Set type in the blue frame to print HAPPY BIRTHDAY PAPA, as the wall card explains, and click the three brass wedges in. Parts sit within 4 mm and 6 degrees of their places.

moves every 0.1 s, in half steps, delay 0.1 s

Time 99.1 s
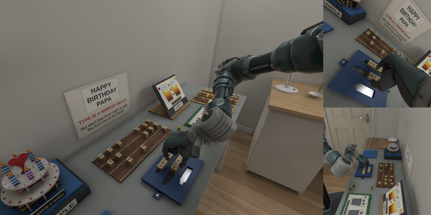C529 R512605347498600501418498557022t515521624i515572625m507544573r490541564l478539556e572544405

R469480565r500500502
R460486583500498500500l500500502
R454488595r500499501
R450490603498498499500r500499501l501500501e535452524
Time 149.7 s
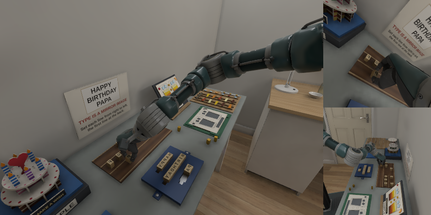C529 R472607353499600499418500557008t515531624i516563625m507544568r490540560l479539554e551538396

R525460490m500500497r500501497l500501498
R549470482497500496500
R571478475496502494500
R594486469495502493500m500501498r499501499l500501499e529496522
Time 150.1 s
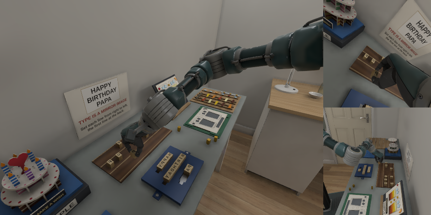C529 R481600350501600497418503557008t515531624i516563625m507544565r491541557l479540552e554536400

R612492460496500491500
R619496460494498490500
R617504461494500490500r500502499l500501499
R602510467496500491500e529512510
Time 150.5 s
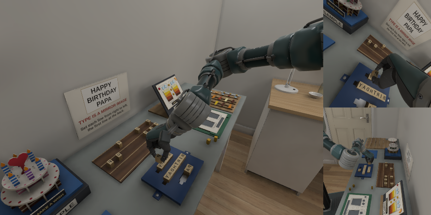C529 R505599342507600493418510557008t515531624i516563625m507545563r490542556l478541551e562537403

R585514469496500494500e520512505
R564520476496500494500
R544530484
R525532490
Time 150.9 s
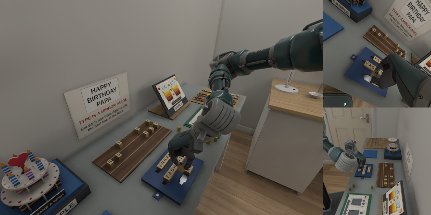C529 R520603337511599491419514556008t515531624i516563625m507545563r490543556l478542550e565541404

R510528494
R502522496
R501514498
R501508498
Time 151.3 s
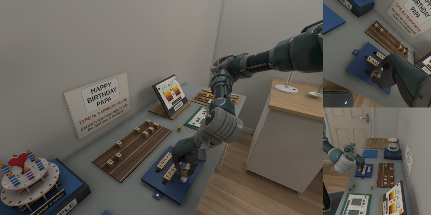C529 R521608337511599491419514556008t515531624i516563625m507545563r490543556l478542550e566543403

hold
hold
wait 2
R504502500501500503500
R507506499503500504500
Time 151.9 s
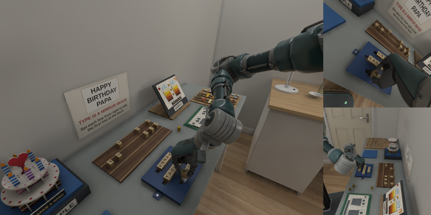C529 R521609337510599491419514556008t515531624i516563625m507545563r490543556l478542550e567544403

R506508501503500504500
R500504500
R496502503
R495500502502500501500
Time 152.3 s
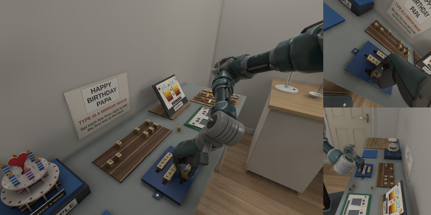C529 R521610338509599492418512557008t515531624i516563625m507545563r490543556l478542550e567544403

R500502500504500505500
R505504496508500511500
R509506496510500516500
R511508496512500517500e499512493
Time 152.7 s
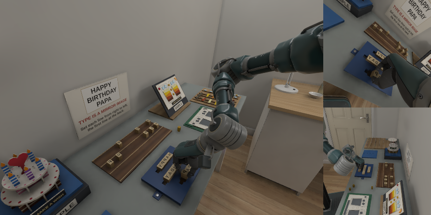C529 R521611338502600497418504557008t515530624i516563625m507545563r490543556l478542550e567546402

R508506497
R505504498503500504500
hold
hold
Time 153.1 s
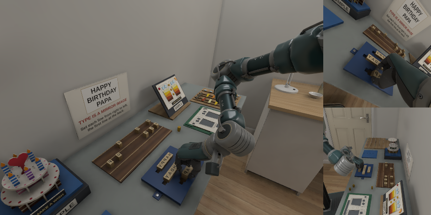C529 R522612338497600500418498557008t516531624i516563625m507545563r490543556l478542550e567547401

R503502499
hold
Rt501508498i501493498
Rt500503499i500498499
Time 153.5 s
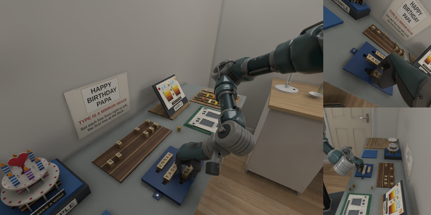C529 R522612338497600500418498557008t516531624i516563625m507545563r490543556l478542550e567547401

R503502499500498500500t500499500i500501500
Ri500501500
R502502496500500500500t499497500i500501500
R502502496t499497500i500502500
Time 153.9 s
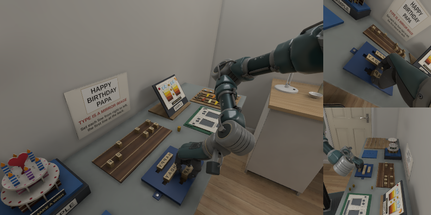C529 R522612338497600500418498557010t516530624i515565625m507545563r490543556l478542550e567547401

Rt499492500i500505500m500500502r500499501l500499501
R503496499t499490501i500507500m500499506r500499502l501497503
R504488497t499490501i500507500m500500506r500498506l500499504
R501476498t500495501i500503500m500500506r500499504l500499503
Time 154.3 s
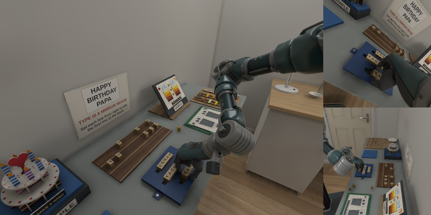C529 R523611338498600500418498557022t515521624i515572625m507544568r490542558l478540553e568547402

R498468499t501500500i499500500m500500505r500499507l501499506
R487468504502502501500t501502500i500499500m500499504r500499505l501499504
R473470513t500502500i500499500r500499504l501500504
R451476527m500500502
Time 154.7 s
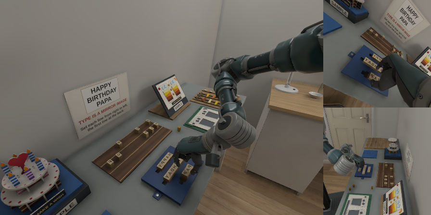C529 R520605340497600500418497557022t515521625i515572625m507543573r490540565l479539558e567544403

R434482538l500500501e495460518
R415486549499500497500
R400488555
R394490558500502500500
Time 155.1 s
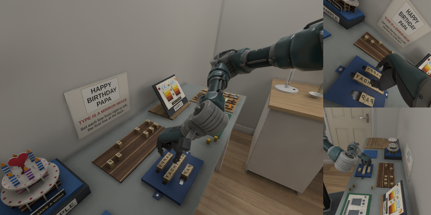C529 R502602350499600500418499557022t515521625i515572625m507544574r490540566l479539559e565537405

R394492558500502500500e480478499
R394496558e473478495
R394498558e468484488
R400502555499502502500e466492483
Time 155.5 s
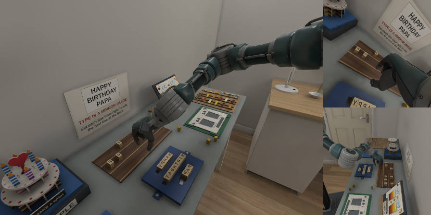C529 R479601363499600499419500558022t515522625i515572625m507544574r490540566l479539559e559533404

R408504552e465496480
R422508543e466500478
R435512534
R457520523
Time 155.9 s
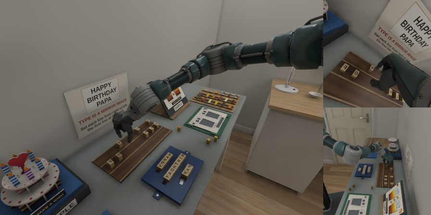C529 R462603373499600498419500559022t515522625i515572625m507544574r490540566l479539559e552532400

R475522514
R488516505
hold
hold
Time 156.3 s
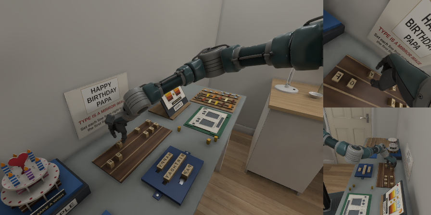C529 R458606376499600498419500559022t515522625i515572625m507544574r490540566l479539559e550534398

R502498496501500498500
hold
hold
hold
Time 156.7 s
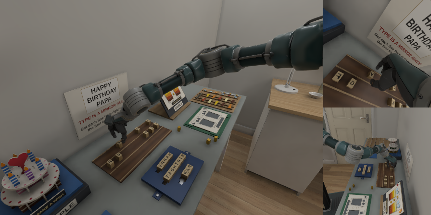C529 R458606376500600499419500559022t515522625i515572625m507544574r490540566l479539559e550534397

R499508497t500503500i500498500
R496518495500498500500t500505500i500495500
R496524495t500501500i500498500
R499522497t500505499i500496499m500500499
R503516499t500501500i500498500m499500500
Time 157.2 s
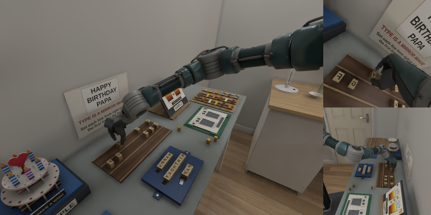C529 R457610375500600499419501558017t515525625i515569625m507544574r490540566l479539559e549536396

R504510497t500504499i500497499
Rt500507499i501494499m500500498r500501498l500500498
Rt500499500i500500501m500500501r500500501l501500500
R499498497t500501500i500499500m501500500r500500501
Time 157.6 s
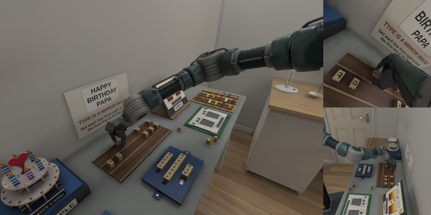C529 R457612376500600499419501558009t515530624i516565624m506543573r490540565l479539558e549537395

Rt500496501i499503501m500500501l500500501
Rt500501500i500498500
Rt500504500i500497500
Rt500505500i500495500
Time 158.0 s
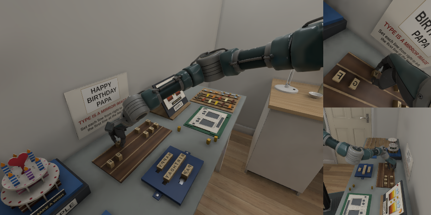C529 R457612375500600499419501558010t515529624i516565625m506543574r490540566l479539559e549537395

Rt500504500i500495500
Rt500502499i500496499
Rt500507498i501493498m500500498r500500498l500500498
Rt501511496i502490496m500500497r500500497l501500497
R503490499t501511497m500500497
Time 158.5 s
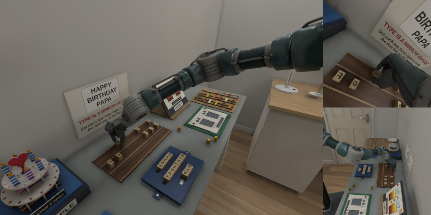C529 R457612375500600499419501558008t515530624i515563625m506543573r490540565l478539558e549537395

R504478497t501512497i501489497m500500497r500500497l501501497
R502462496m500500497r500500497
R502456496500498500500m500500497r500500497l500500498e499476511
R510462494500490500500m500500497r500500497l500500498
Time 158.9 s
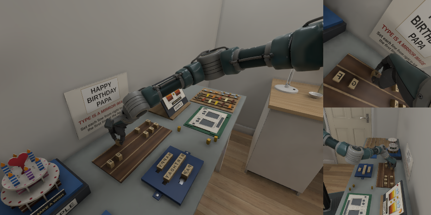C529 R457607375499600499419500558008t515531624i515563625m507544569r490540561l479540555e549534397

R518472487502478501500
R531482480502460501500m500500497r500501497l500501498
R540486473502444501500
R551490465502428501500m500500497l500501498
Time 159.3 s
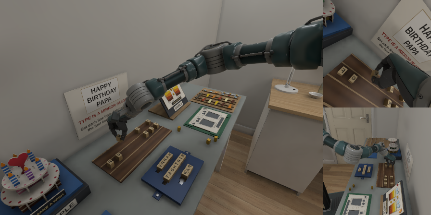C529 R461602373499600500408499539008t515531624i515563625m507544566r490541558l479540553e556530403

R559490458504418502500m500501498r499501499e549468536
R563492456504412502500e545462532
R562492457504412502500e532456525
R556494461504418502500m500501499r500501499l500501500e514450516
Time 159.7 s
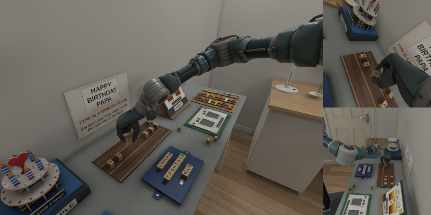C529 R473600364497600502402498480008t515531624i515563625m507545563r490542557l478541551e565523410

R552496464504426502500
R549496465504430500500
R551498465503430499500
R550498463505428498500
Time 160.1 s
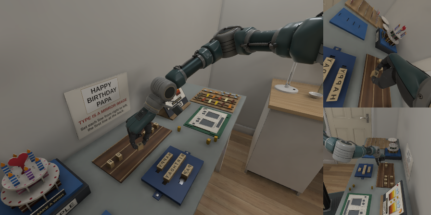C529 R484599357494600503427498432008t515531624i515563625m507545562r490542556l478542551e567517411

R557500459505420498500
R559500454507414499500
R561502455508412497500e479510489
R563504456508412497500e468508484
